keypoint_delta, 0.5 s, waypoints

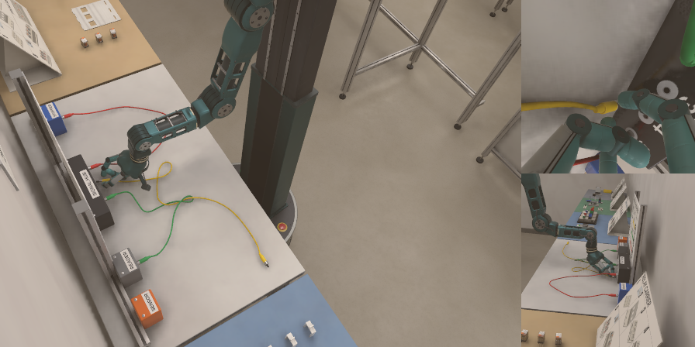R -371 1383 838, -73 66 -17, -64 -75 -15, 31, tips 0 29 106, 18 11 152, -19 11 152. Base. Camera 2256, 8 84 54, 100 -10 0

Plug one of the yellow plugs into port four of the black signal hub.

R500504500496496500502502503t500500499i500500500m501499500 B500500500
